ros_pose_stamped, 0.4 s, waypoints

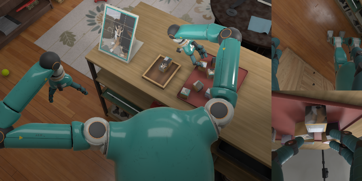R 500 -334 74, -34 -63 -70, 88 -47 -1, 46, tips 0 -32 145, 12 31 147, -12 31 147. L 306 346 244, 0 0 -100, 0 -100 0, 126, tips 0 75 145, 12 -74 147, -12 -74 147. Base. Camera -303 104 1191, 52 -4 -85, -16 -99 -5
right_pose: {position: {x: 0.5002, y: -0.3343, z: 0.0742}, orientation: {x: 0.791, y: 0.475, z: -0.332, w: 0.196}}
right_gripper: {position: 0.0461}
right_thumb: {thumb_x: 0.0000, thumb_y: -0.0322, thumb_z: 0.1453}
right_index: {index_x: 0.0115, index_y: 0.0309, index_z: 0.1467}
right_middle: {middle_x: -0.0115, middle_y: 0.0310, middle_z: 0.1467}
left_pose: {position: {x: 0.3063, y: 0.3461, z: 0.2438}, orientation: {x: 1.000, y: 0.000, z: -0.001, w: 0.002}}
left_gripper: {position: 0.1261}
left_thumb: {thumb_x: 0.0000, thumb_y: 0.0751, thumb_z: 0.1454}
left_index: {index_x: 0.0115, index_y: -0.0741, index_z: 0.1465}
left_middle: {middle_x: -0.0115, middle_y: -0.0741, middle_z: 0.1465}
base: {forward: 0.0000, left: 0.0000, turn_left: 0.000}

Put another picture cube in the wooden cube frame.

right_pose: {position: {x: 0.5001, y: -0.3329, z: 0.0362}, orientation: {x: 0.790, y: 0.476, z: -0.332, w: 0.196}}
right_gripper: {position: 0.0463}
right_thumb: {thumb_x: 0.0000, thumb_y: -0.0303, thumb_z: 0.1453}
right_index: {index_x: 0.0115, index_y: 0.0290, index_z: 0.1466}
right_middle: {middle_x: -0.0115, middle_y: 0.0291, middle_z: 0.1467}
